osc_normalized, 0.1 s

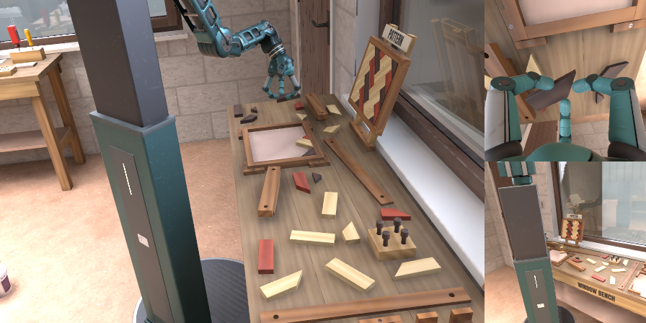R 497 -20 888, -4 2 -100, -12 99 3, 34, tips 0 -28 137, 18 11 134, -22 13 136. Base. Camera -709 -963 1479, 63 61 -48, 66 -75 -10

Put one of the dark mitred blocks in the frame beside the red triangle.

[-0.030, -0.049, 0.003, -0.006, 0.012, -0.227, 0.74, 0.000, 0.000, 0.000, 0.000, 0.000, 0.000, 0.000, 0.000, 0.000, 0.000, 0.000, 0.000]
